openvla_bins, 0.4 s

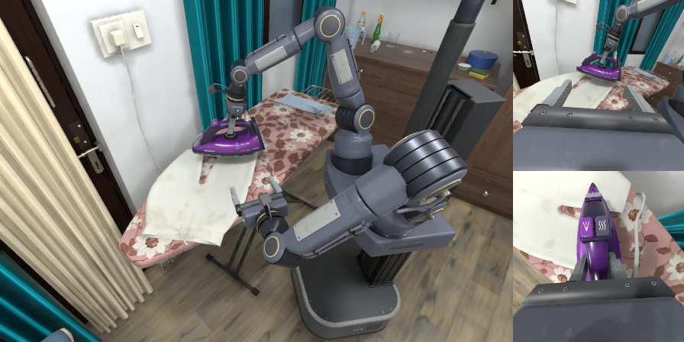R -106 -170 1083, -23 76 61, -22 -65 72, 38. L -10 44 763, -31 -57 76, 95 -27 18, 100. Camera 1615, 0 -74 -67

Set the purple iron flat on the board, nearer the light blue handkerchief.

169 96 165 128 172 167 0 122 138 133 108 122 180 223
